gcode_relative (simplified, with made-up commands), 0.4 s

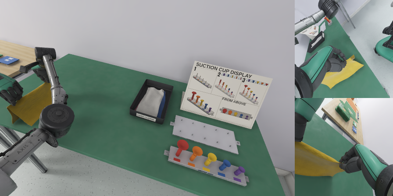R 695 -99 114, 14 -3 -99, 45 89 4, 0, tips 14 34 125, 22 47 125, 4 48 125, -12 47 121, -28 49 109. L 517 -35 116, 0 0 -100, 31 95 0, 0, tips 17 -53 120, 21 -67 124, 4 -44 124, -13 -54 122, -28 -56 109. Base. Camera 40 -578 619, 74 -10 -67, -3 -99 11

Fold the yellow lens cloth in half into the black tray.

T1 G91 G1 X-14.0 Y-28.7 Z41.1 A-0.2 B0.1 C0.0 S0.0
T2 G91 G1 X-14.5 Y-30.8 Z42.3 A0.0 B0.0 C0.0 S0.3
